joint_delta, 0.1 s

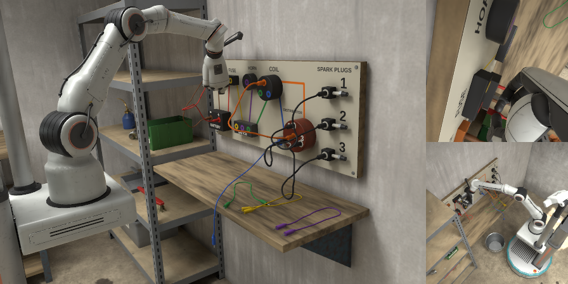R joints -19 34 65 -133 -68 -48, 772 396 1130, 31 90 -32, 0 -34 -94, 0, tips 25 53 154, 26 79 156, 9 64 89, -14 61 79, -31 59 73. Torso joints 512. Base. Camera -118 -1049 1315, 49 83 -26, 85 -52 -7

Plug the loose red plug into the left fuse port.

R501508487501494504500t504524485i505478486m500500500r500501500l501500501 B500500500
